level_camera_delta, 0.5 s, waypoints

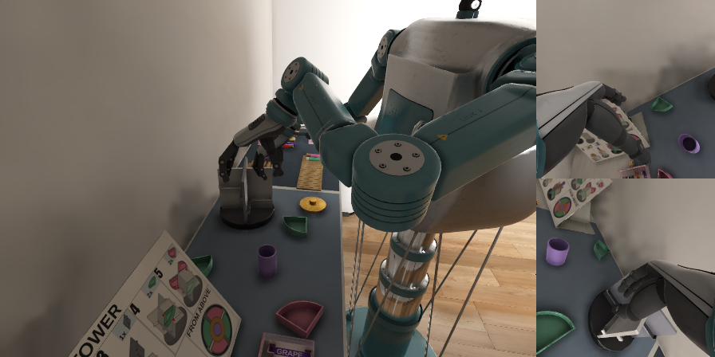R -4 467 849, 0 100 -3, -94 -1 -35, 23, tips 15 28 125, 24 66 126, 7 66 125. L -39 312 575, 0 100 0, 100 0 8, 96, tips 15 12 123, 23 -106 124, 6 -106 125. Base. Camera 1465, -1 49 87, 100 2 0

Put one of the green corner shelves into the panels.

R563622439503463500500t500501500i500500500m500500500 L500500500m500500500
